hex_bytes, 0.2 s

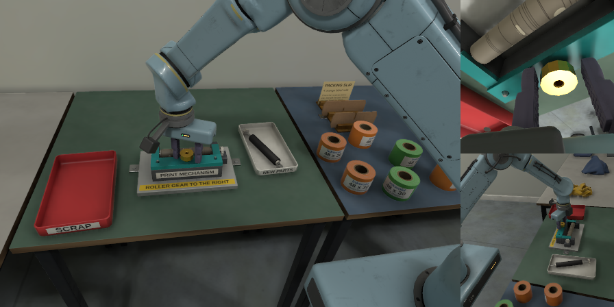R -84 436 514, 0 100 0, 97 -1 -23, 38. Camera 510, 4 64 77, 100 -7 0

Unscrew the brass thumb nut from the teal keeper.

85D80B7FE8067F7D9A788
